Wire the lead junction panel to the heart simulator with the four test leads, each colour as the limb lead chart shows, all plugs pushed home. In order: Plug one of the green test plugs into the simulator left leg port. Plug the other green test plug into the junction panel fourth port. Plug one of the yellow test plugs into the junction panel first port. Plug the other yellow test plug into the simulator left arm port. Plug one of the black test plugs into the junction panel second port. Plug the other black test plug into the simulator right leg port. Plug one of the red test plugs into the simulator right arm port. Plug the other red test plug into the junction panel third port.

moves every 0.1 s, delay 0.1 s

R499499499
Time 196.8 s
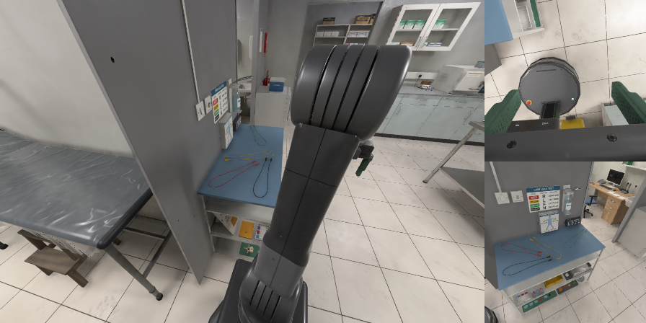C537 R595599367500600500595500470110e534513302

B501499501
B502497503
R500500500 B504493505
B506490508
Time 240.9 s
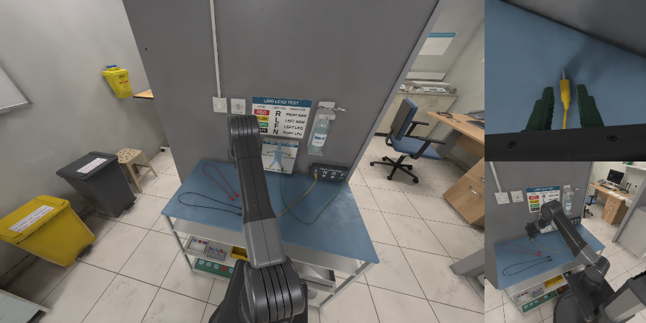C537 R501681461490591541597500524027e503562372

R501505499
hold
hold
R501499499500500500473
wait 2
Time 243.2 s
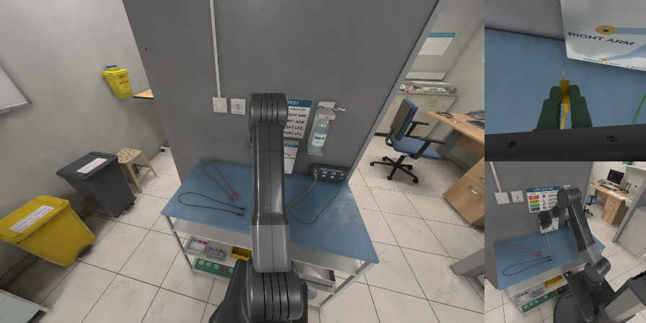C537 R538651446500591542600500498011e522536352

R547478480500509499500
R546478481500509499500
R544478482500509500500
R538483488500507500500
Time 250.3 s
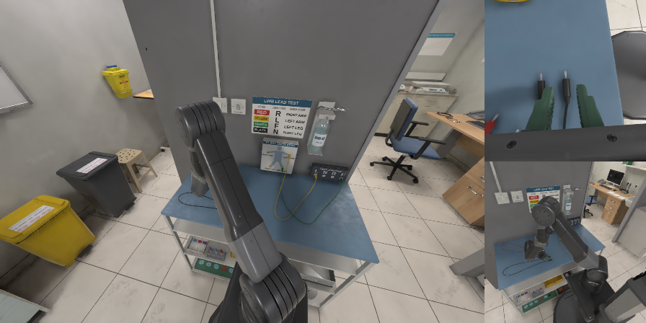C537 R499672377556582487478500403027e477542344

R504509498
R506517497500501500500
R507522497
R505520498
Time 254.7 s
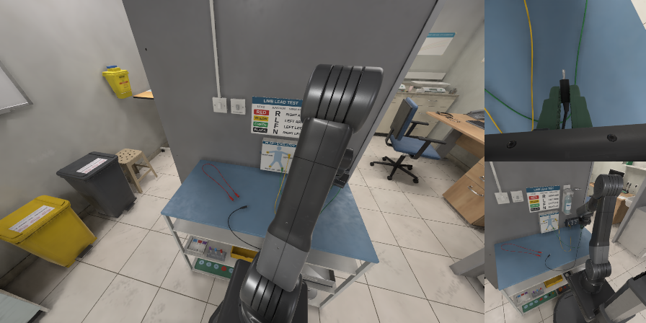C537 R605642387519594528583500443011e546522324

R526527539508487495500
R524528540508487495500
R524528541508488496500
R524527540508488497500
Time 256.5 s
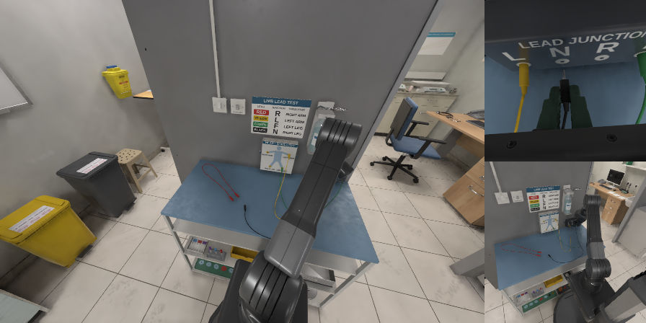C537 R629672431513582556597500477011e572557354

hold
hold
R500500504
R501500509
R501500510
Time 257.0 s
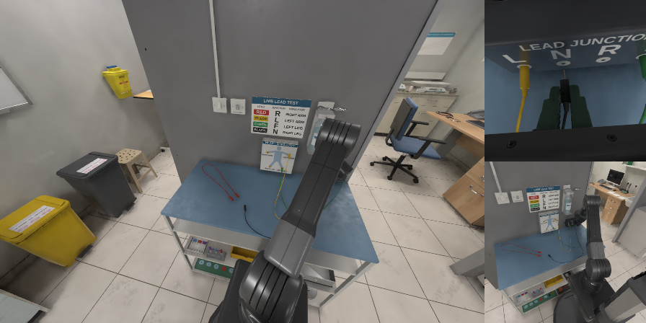C537 R629672433513582556597500477011e572559355

R501499508
R502498509
R502499511
R501500510
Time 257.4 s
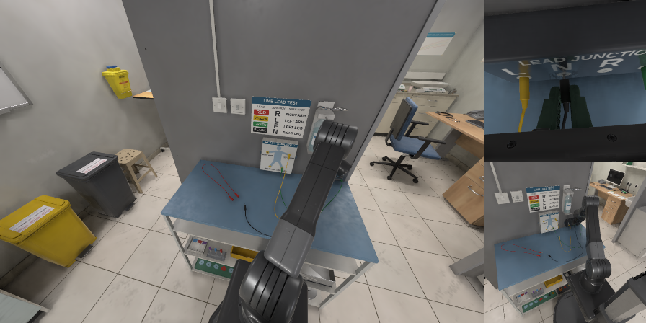C537 R630672437513583555597500477011e572560357

R501500510
hold
hold
R499499502
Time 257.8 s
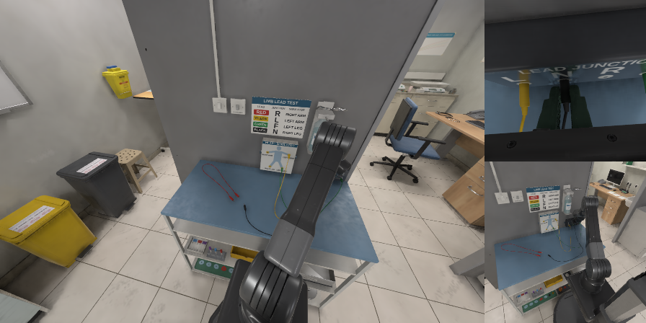C537 R631672438513583555597500477011e572561358

R499499500
R499499499
hold
R498499500501499500500
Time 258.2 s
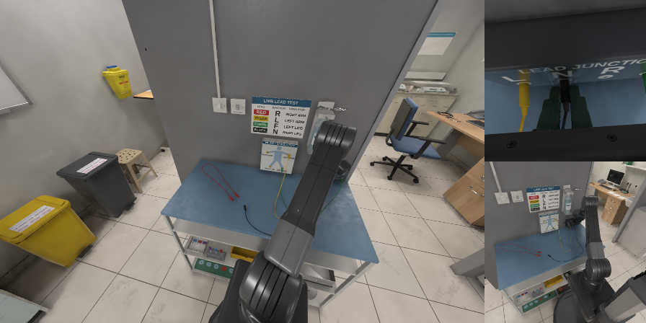C537 R631672437513582555597500477011e572561357

hold
hold
R498499500500500500516
hold
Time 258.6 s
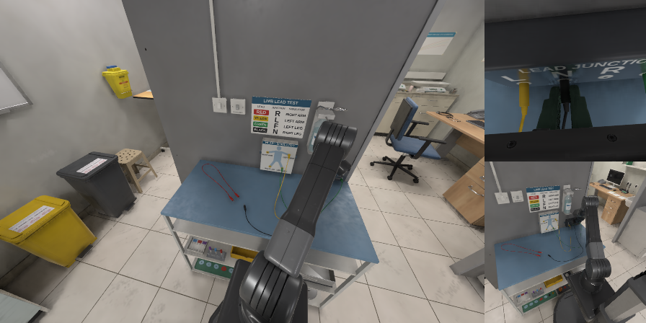C537 R630672437513582556597500477011e572561357

hold
hold
hold
hold
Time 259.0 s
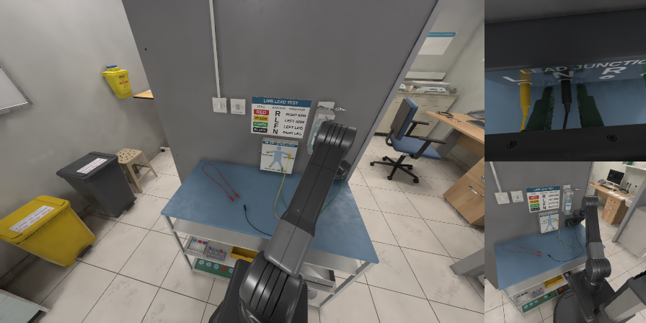C537 R630672438513582556597500477027e572561357

R499498498
R499495496
R498490492
R493483483500499500500
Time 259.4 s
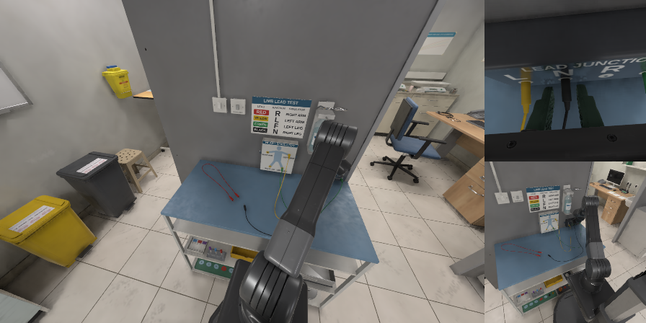C537 R630670436513582556597500477027e572559356

R488479475500498500500
R480483466500497500500
R473491459500495500500
R469495456500495500500
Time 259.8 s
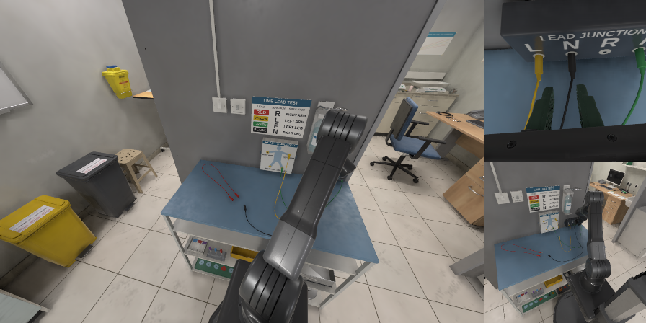C537 R622664422510582557598500482027e568547347

R469496456500494500500
R468497456500494500500
R466498457500494500500
R462497461499494500500
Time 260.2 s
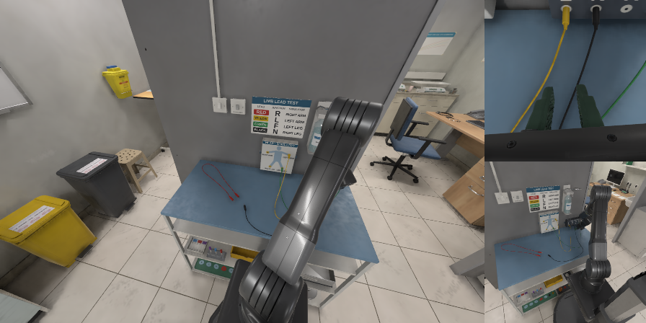C537 R608663403506581558600500490027e564536336

R458497465499493501500
R453498471500492501500
R450499477500493500500
R447499485500493500500
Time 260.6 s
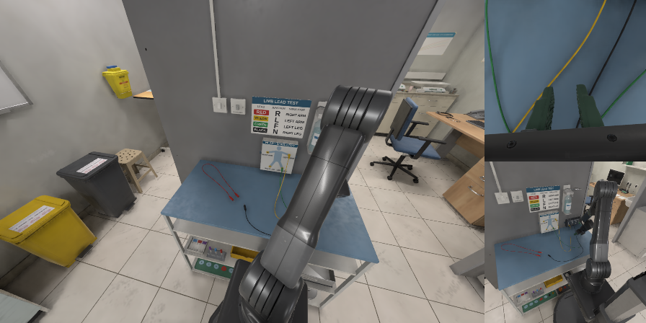C537 R589662390500582558600500500027e557529329

R445499491500493500500
R445499498500493501500
R445499503500493501500
R445500506500494500500
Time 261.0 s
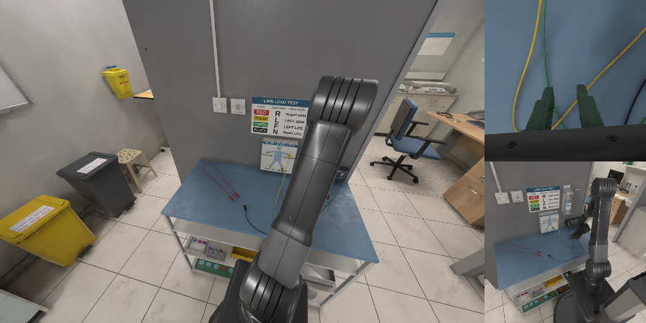C537 R565662389494582557599500510027e547525329

R445501506500494500500
R446502505500494501500
R447503503500493501500
R446505501500493500500
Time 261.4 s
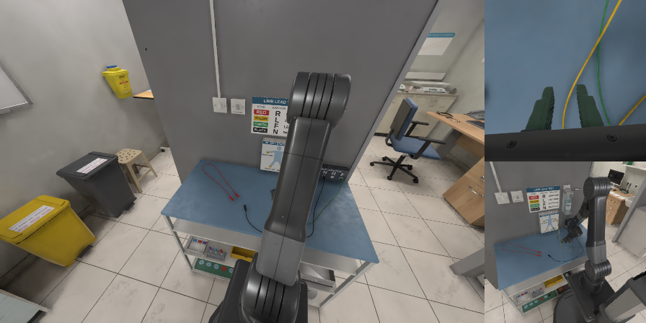C537 R542663391489582556598500519027e537524332

R446508498500494500500
R447511494500494501500
R450512491500494501500
R456513489500494501500
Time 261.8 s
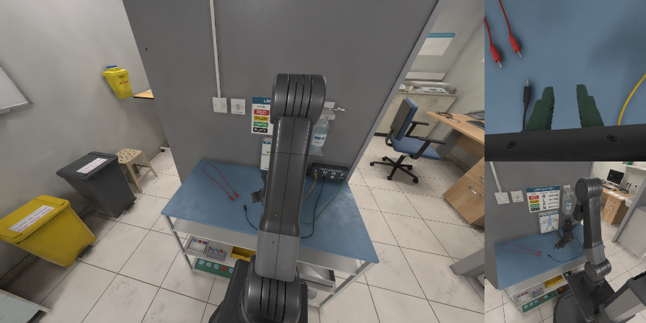C537 R519667389485582555596500528027e529526338

R464513489501495501500
R476510491501497501500
R487506494500498501500
R494502497
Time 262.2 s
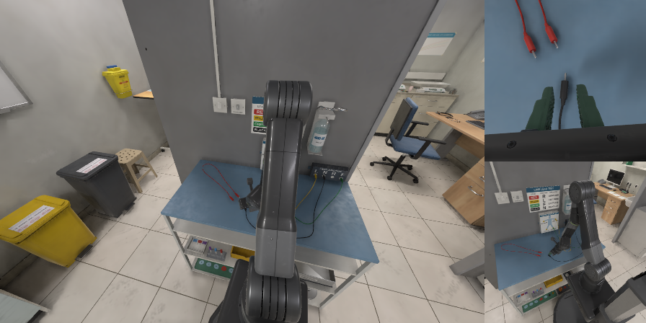C537 R507672385482582554595500532027e527530344

R498500499
hold
hold
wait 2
R502500499
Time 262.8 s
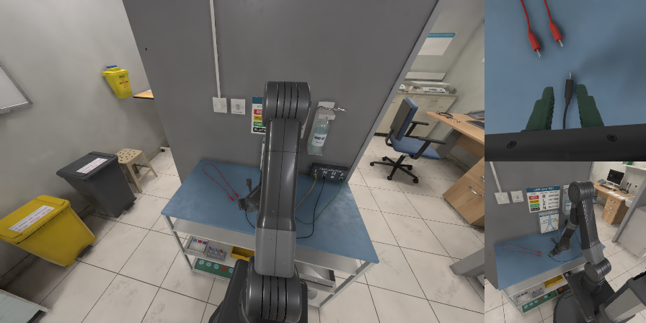C537 R507672385481582554595500533027e527530344

hold
hold
hold
R500502500499499499500
R500505501498499499500
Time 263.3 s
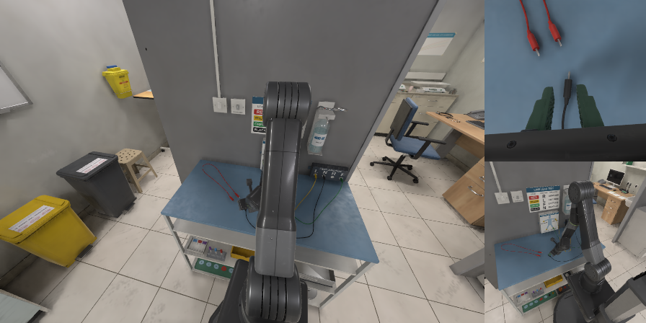C537 R507672385481582554594500533027e527531344

R499510503495499499500
R499514504493498498500
R500516505494498497500
R500517504496499497500
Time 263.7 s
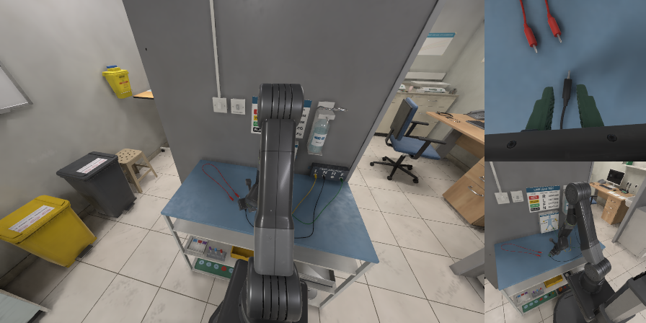C537 R507677387482586547593501536027e522533348

R500514501
R500509500
R501504498500500500500
hold
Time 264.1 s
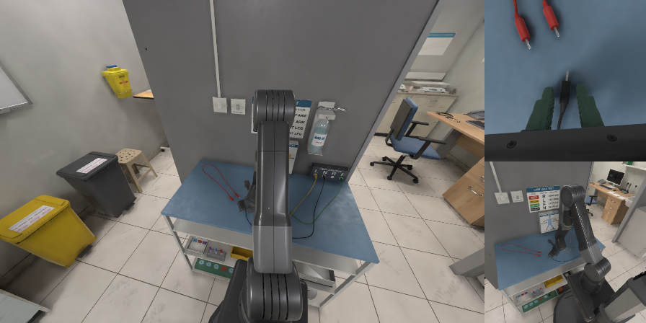C537 R507683388483588544593500536027e523537353

R500500499
R500500499500500500473
hold
hold
hold
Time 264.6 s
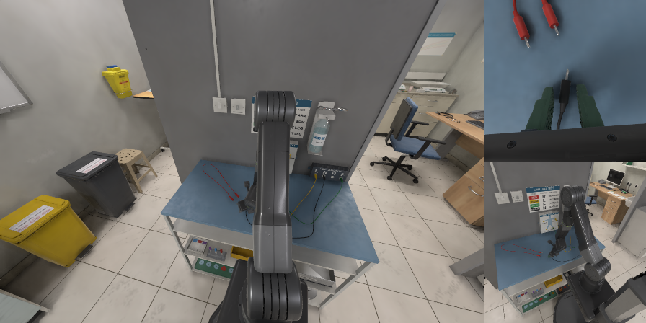C537 R507683387483588544593500536026e523537353

hold
hold
R500498500
R500494499500499500500
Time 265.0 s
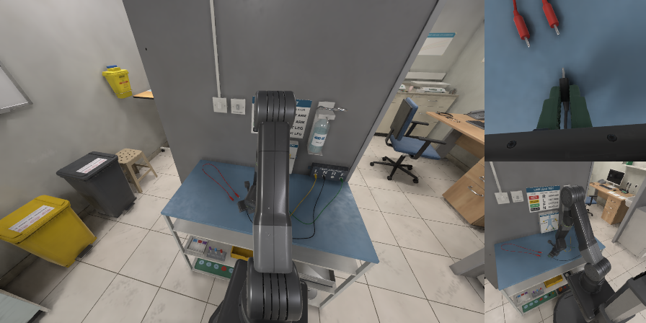C537 R507683387483588544593500536010e523537353

R500489499500498500500
R500482499500495500500
R501477501500492500500
R507474509500492499500
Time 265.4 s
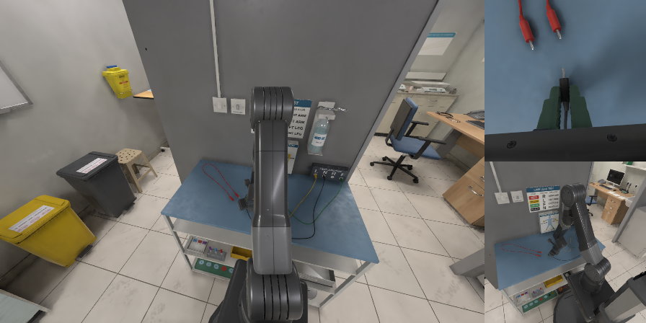C537 R507677387480588543591501542010e518531345

R514473518499494499500
R521474529499499499500
R527478537499504498500
R530484541498510498500
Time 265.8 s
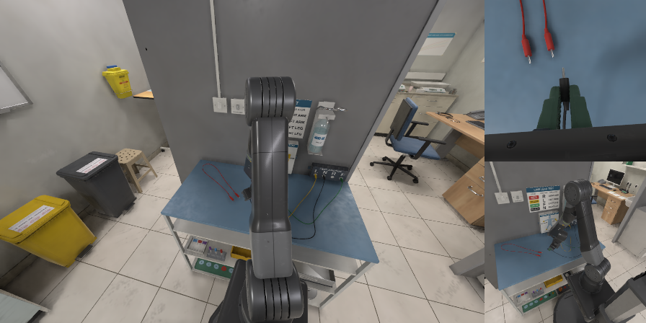C537 R514666397478589540588501547010e518527339

R532490541497515498500
R531494540498518499500
R529497538499519499500
R528499535499519499500
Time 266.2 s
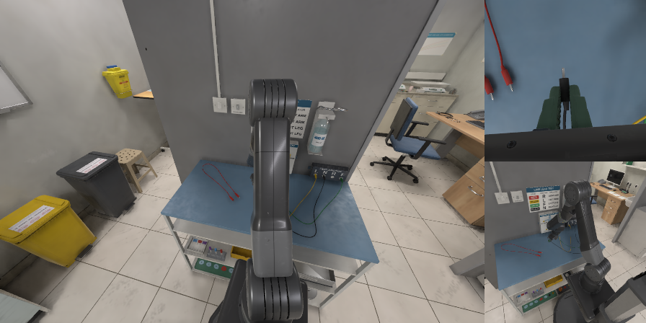C537 R527662415489591540597501526010e520531344

R526499533500519499500
R524500532502519500500
R522501531504519500500
R520504532504518500500
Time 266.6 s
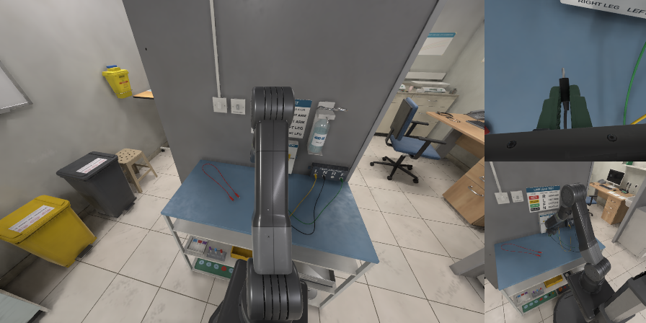C537 R538662430501591542600500498010e521536352

R519507533504515499500
R516512533503511499500
R513514531502506500500
R509512523502503500500
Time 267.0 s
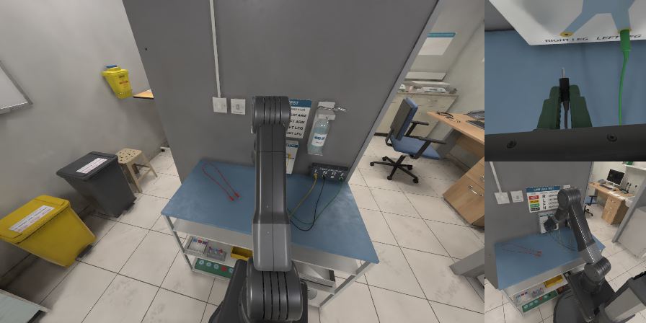C537 R545666445510589545598500478010e523546361

R505508514
R501503506
hold
hold
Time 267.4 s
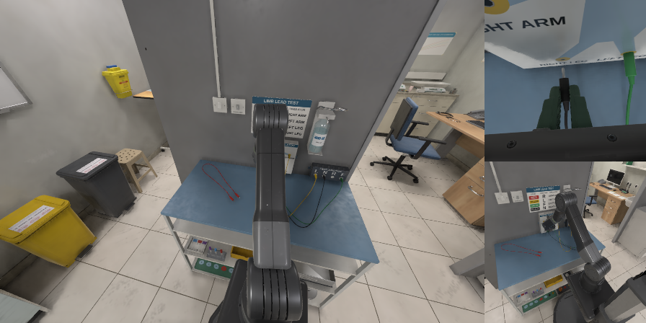C537 R547669451511588546597500477010e523549364

hold
R501500500501500499500
R502500502503500499500
R502501505504499499500
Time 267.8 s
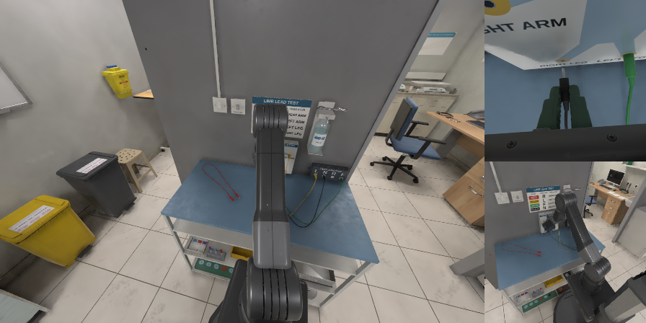C537 R547669451512587548597500477010e523549364

R503501506504499499500
R502500506
R502499507
R502499509
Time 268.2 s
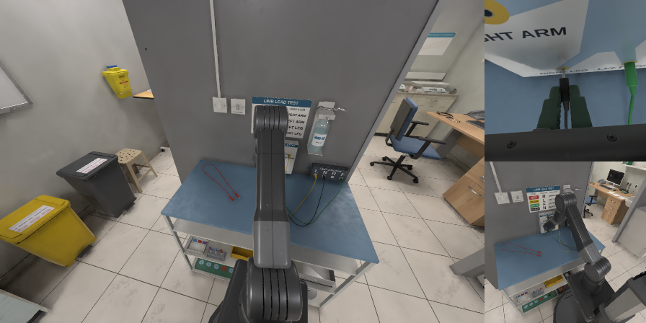C537 R548670454512586550597500478010e524551366

R502500510
R502500508501500500500
R502500509
R502500509
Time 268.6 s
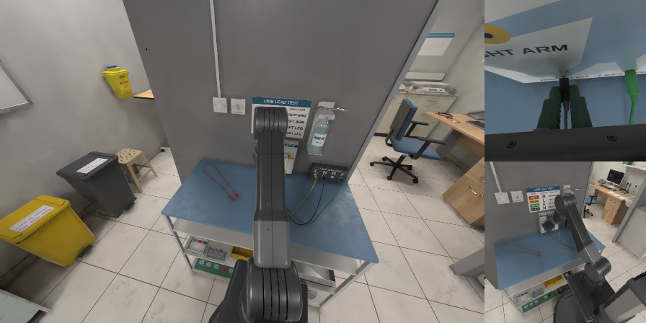C537 R548670457512586550597500477010e524552367

hold
R501500502
R500500499
hold
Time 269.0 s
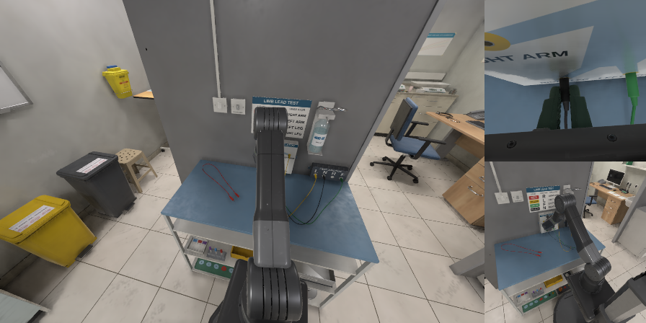C537 R548670456512585551597500477010e524552367

hold
R500500499500500500517
hold
hold
hold
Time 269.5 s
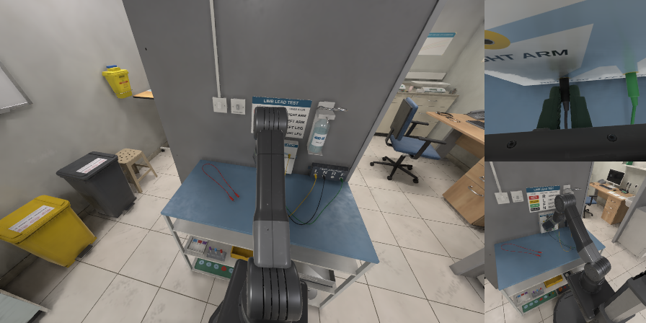C537 R548670456512585551597500477025e524552367

hold
hold
R500498498
R500494496
R499488493500501500500
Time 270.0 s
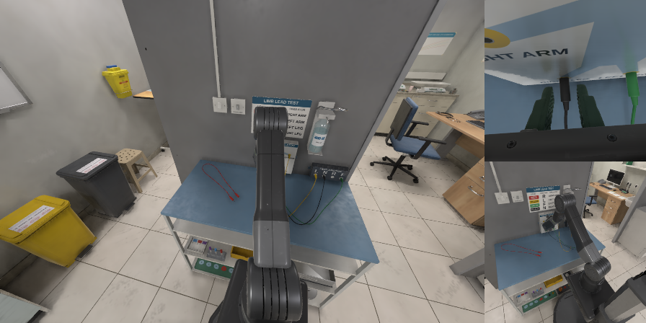C537 R548669456512585551597500477027e524551366

R495477488500504500500
R491467483500509500500
R486461482499517501500
R482459483499525501500
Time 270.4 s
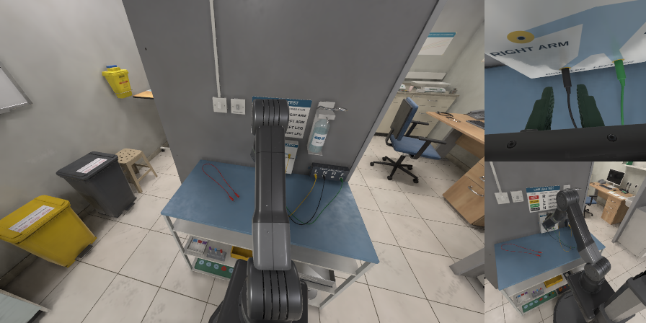C537 R544656450519586548593500463027e520542358

R478462482499530500500
R475467480499532501500
R471475478499532501500
R467482476498532501500
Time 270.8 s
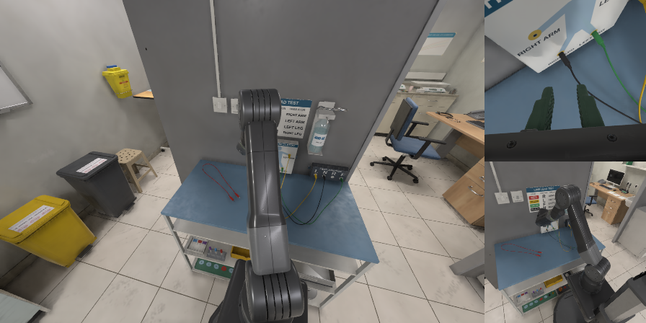C537 R534642441537587534567501425027e510535349

R464490473498533502500
R462495471499533502500
R463502471499532502500
R464508472499532502500
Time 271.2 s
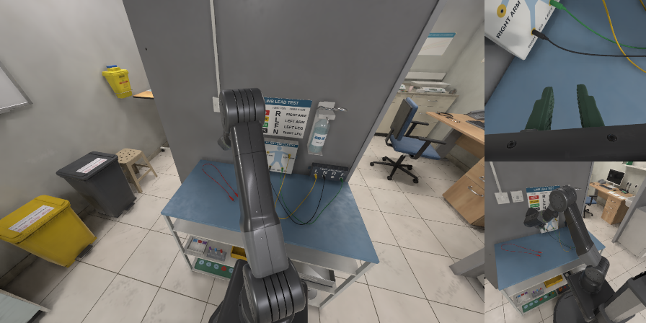C537 R518639429546588512524501403027e500536348

R468515474499532502500
R471521476499532502500
R474528479500532502500
R476532482500532502500
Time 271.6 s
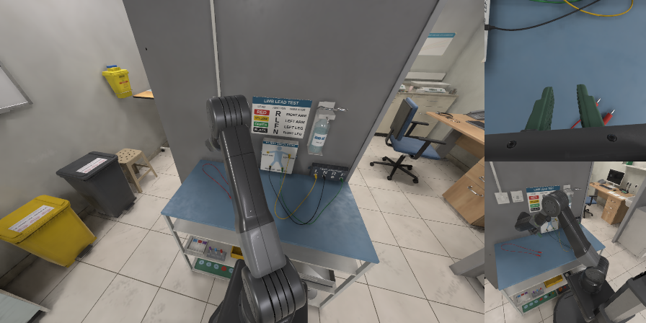C537 R505648419544589489475500403027e492542352

R479536483500532502500
R482538485501531502500
R486537488501528502500
R489533490501524501500
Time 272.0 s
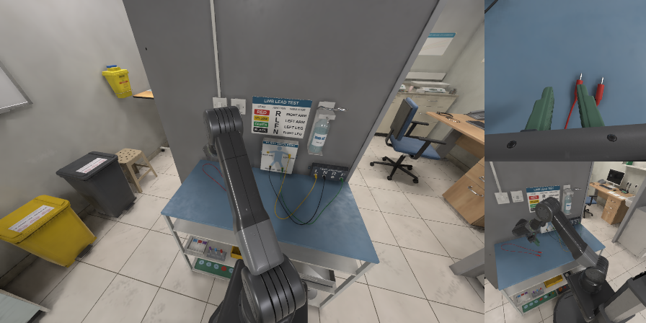C537 R496665413533590472435500424027e489552360

R493523493501517501500
R495513495501510501500
R498506497500505501500
hold
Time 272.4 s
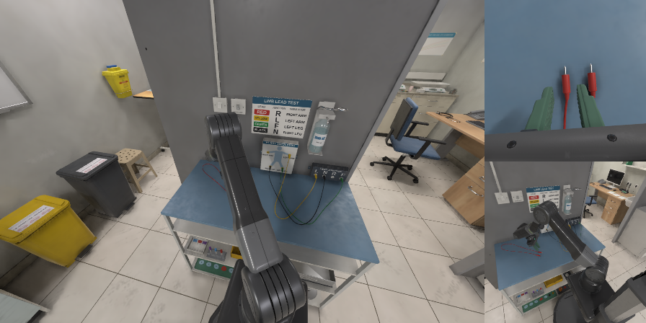C537 R494672411526591467422500438027e488556364

hold
hold
hold
R502503497
R503509496
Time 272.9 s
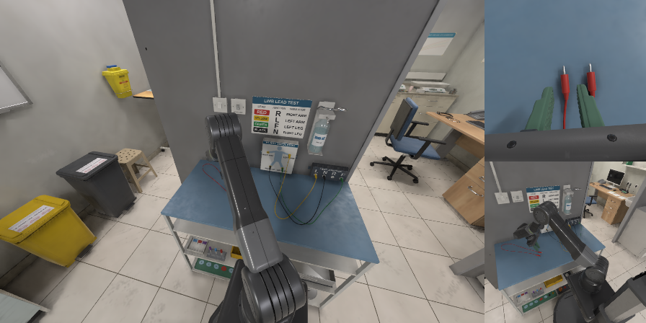C537 R494673411526591467422500438027e488556364

R504517495
R505522494501499500500
R504519495
R501512498500500500473
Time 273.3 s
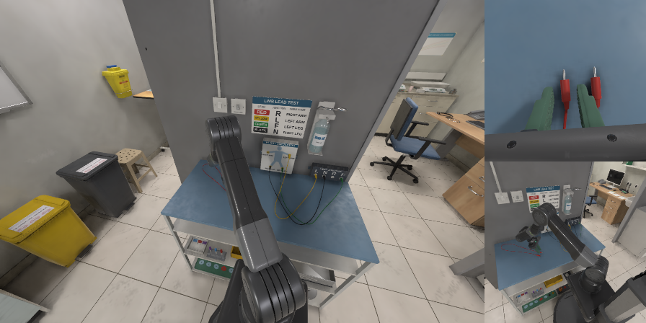C537 R496681409527591467422500437027e488560366

R500506499
hold
hold
hold
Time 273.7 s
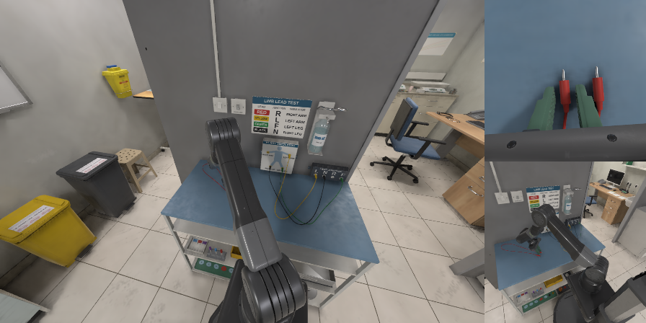C537 R495683409527591467422500437011e487561367

hold
R501498499
R501493499
R501486499500499500500
R501474500500496500500
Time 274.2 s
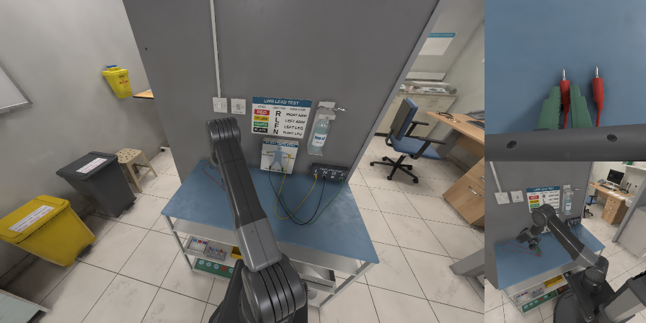C537 R496681409527591467422500437011e488559366

R503464501500492500500
R506460502500485500500
R508460504500477500500
R509460506500472500500
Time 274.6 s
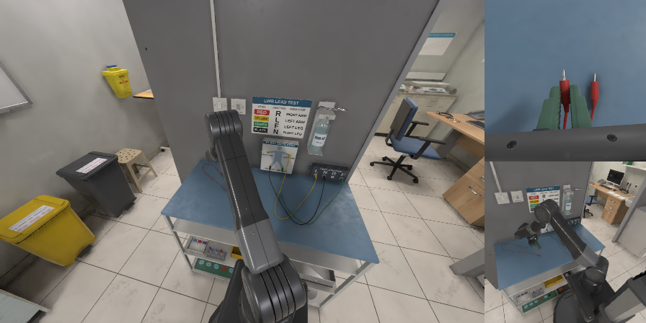C537 R497666411532591472435500424011e489549358

R511460506500469500500
R513463506500468500500
R515465506500468500500
R518470505500469499500
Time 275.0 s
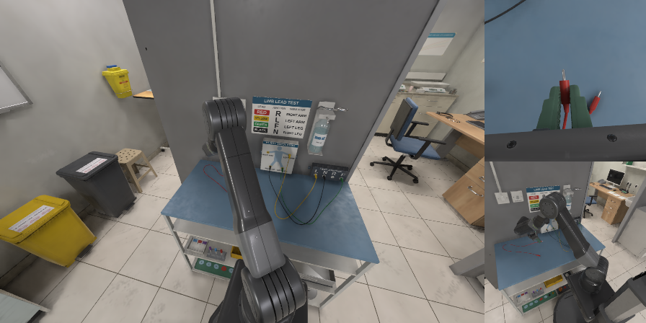C537 R502649414541591490476499403011e493538348

R522474505501469499500
R528482504500468500500
R533488504500468500500
R535493507500468500500
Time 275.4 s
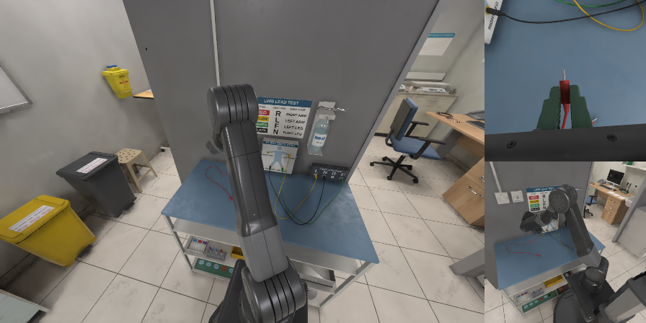C537 R513640417541591510525499403011e501529339

R534496511500468500500
R531497517501468500500
R528496522501468500500
R524494527500469500500
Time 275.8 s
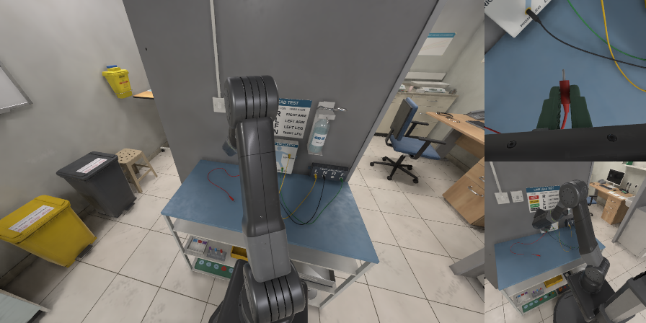C537 R527638423531591528567500426011e510526337

R521494532500469500500
R520496536500470500500
R519500539500473500500
R515506538500481500500
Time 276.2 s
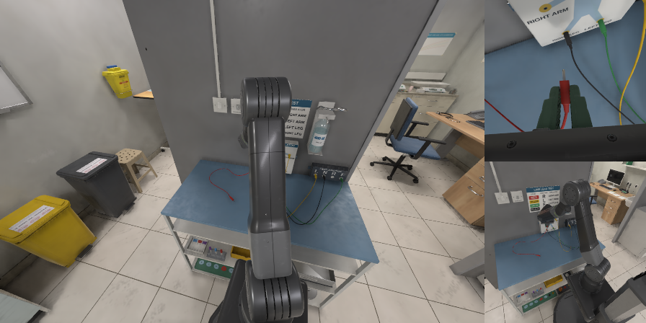C537 R536637438515591539593500463011e517530343

R511511533501489500500
R507510523
R504507513
R502503504
